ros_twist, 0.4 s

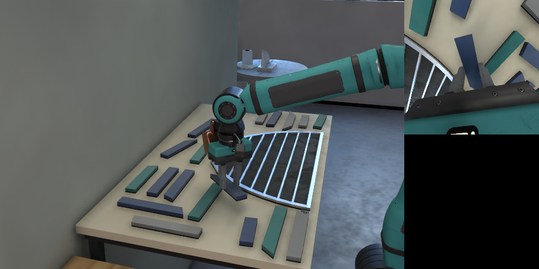R 484 74 866, 0 1 -100, 62 78 1, 32. Camera 70 1096 1449, 41 -84 -37, -90 -44 -1

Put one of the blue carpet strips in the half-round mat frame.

twist: {linear: {x: 0.064, y: -0.159, z: 0.000}, angular: {x: -0.02, y: 0.00, z: 1.67}}
gripper: {position: 0.000}
